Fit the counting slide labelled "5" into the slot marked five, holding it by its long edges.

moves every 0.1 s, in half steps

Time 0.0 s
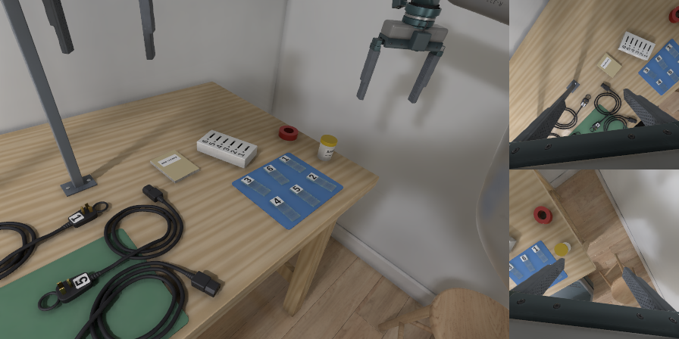C538 R589574423500600500600500507128e645515359 L439548383500600500600500507128e399491308

R503498498 L503498498
L517502497
L537510496497496499500
R501498497 L568522495493494497500
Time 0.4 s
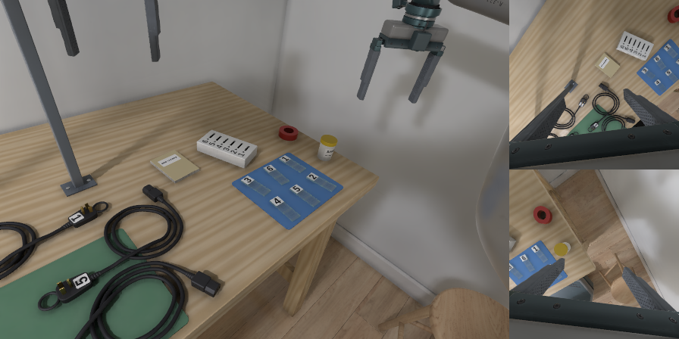C538 R589574423500600500600500507128e645515359 L442550383501600499600500508128e400492309

L596532495490490495488
L613538493487490494500
L622542492487488494485
L624544491485488495500
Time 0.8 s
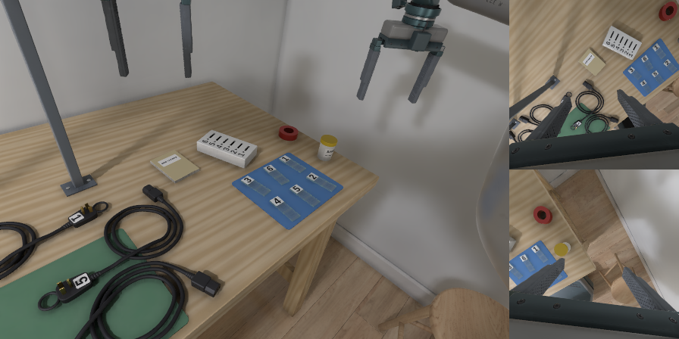C538 R589574423500600500600500507128e645515359 L461557382504600491599497514101e407498318

L621546490485486495486
L620546491486486492500e563536560
L620548491486486492485
L618550493486486492500
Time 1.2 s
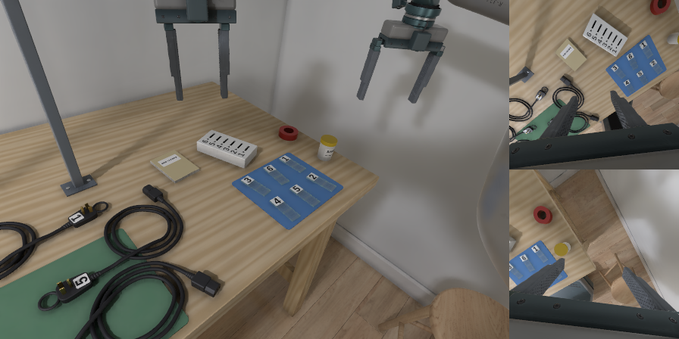C538 R589574423500600500600500507128e645515359 L482565381509598483597495523072e417504328

L618550493483486492485
L617552491483484492500
L616556489483484492487
L614560490483482492500
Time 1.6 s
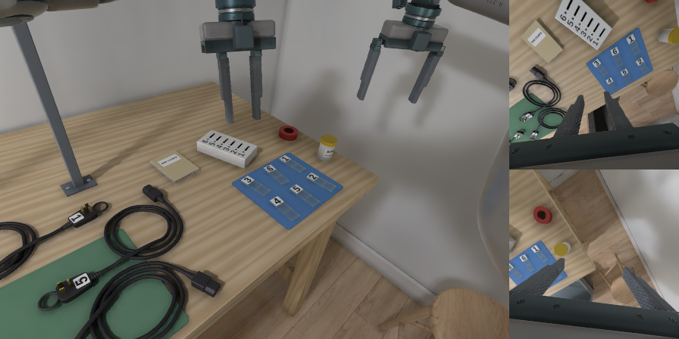C538 R589574423500600500600500507128e645515359 L502575380515595473594494533044e430513336

L611562492482482490500
L609564493479480489500
L605568491479480489500
L602574490476478489500
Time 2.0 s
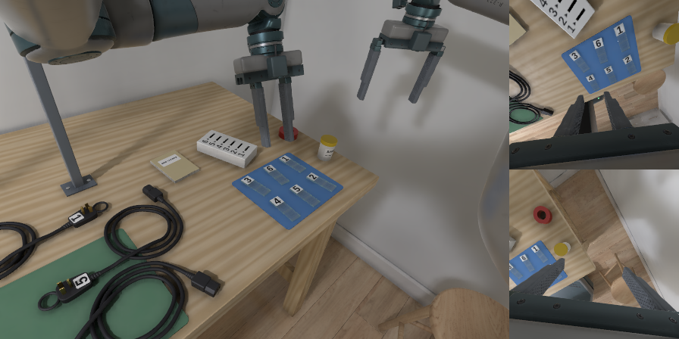C538 R589574423500600500600500507128e645515359 L521587379524590464589494544044e444522341

L598580491476476489500
L589584492474474488500
L577588492473472486500
L559584492474474488500
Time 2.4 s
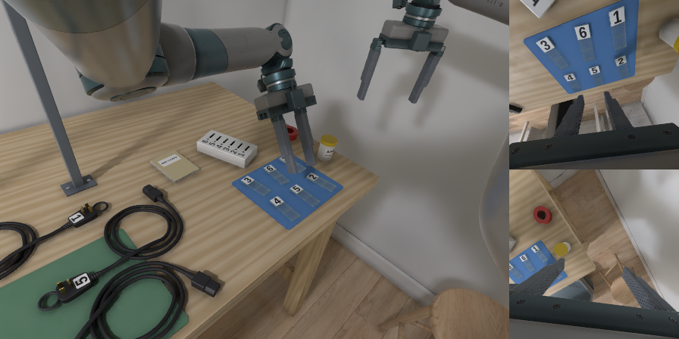C538 R589574423500600500600500507128e645515359 L536602378537580453581496559044e459533341

L539574495476476489500e563536496
L523558495483482492500
L512542497487486494500
L505524497493490497500
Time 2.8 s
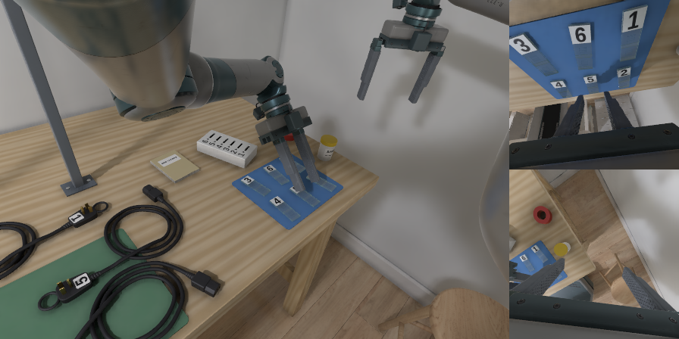C538 R589574423500600500600500507128e645515359 L541612377546572449574500567044e468538340

hold
L498502497500498500500
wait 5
L499496498
hold
hold
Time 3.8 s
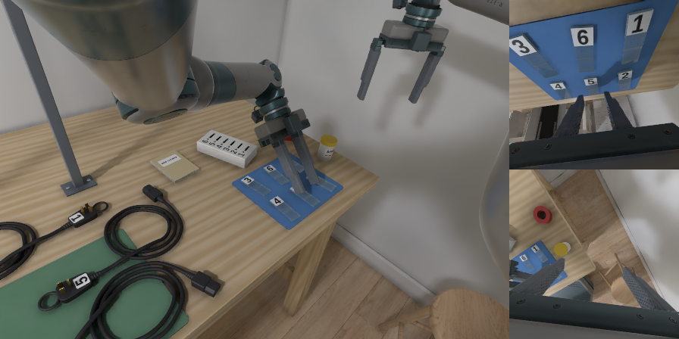C538 R589574423500600500600500507128e645515359 L541613377547572449573500568044e469539340

L500496496
hold
hold
L497508499
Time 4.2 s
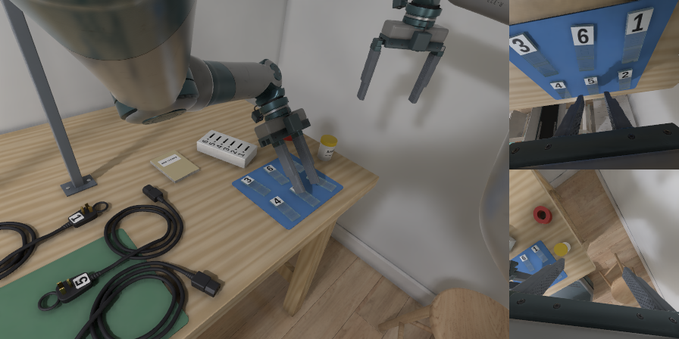C538 R589574423500600500600500507128e645515359 L541613377547572449573500568044e469539340

L496518500
L494524499
L496520498
L499514498
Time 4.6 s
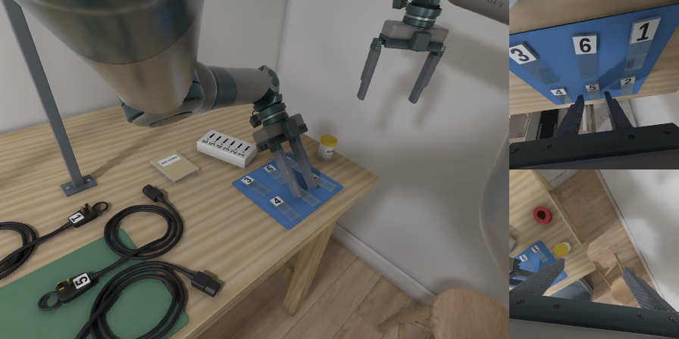C538 R589574423500600500600500507128e645515359 L540617377547572449573500568044e471540340

L499508498
hold
hold
hold
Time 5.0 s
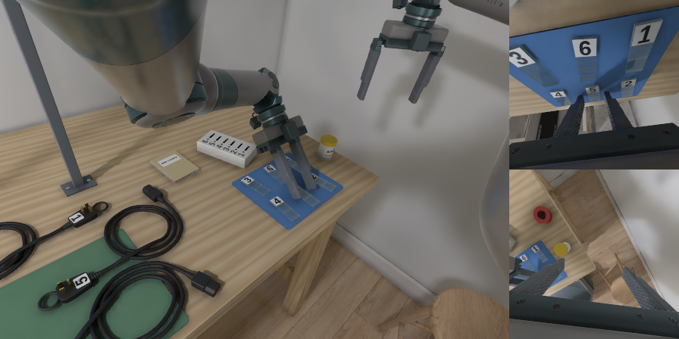C538 R589574423500600500600500507128e645515359 L540618377547572449573500568044e472540340

L499498498500500500493
hold
L501498497502500499493
hold
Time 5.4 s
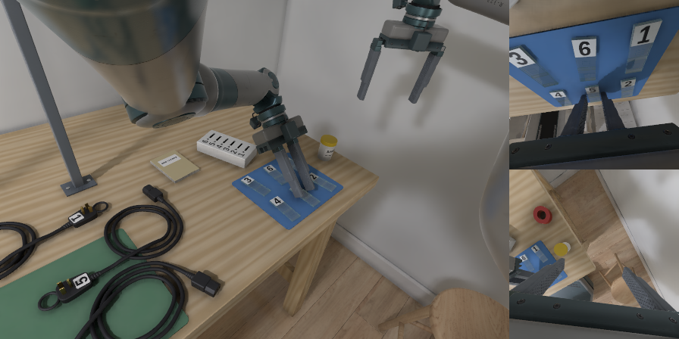C538 R589574423500600500600500507128e645515359 L540618377547572449573500568029e472540340

L498498497500500500493
L499498498
L499498498500500500493
L501498497
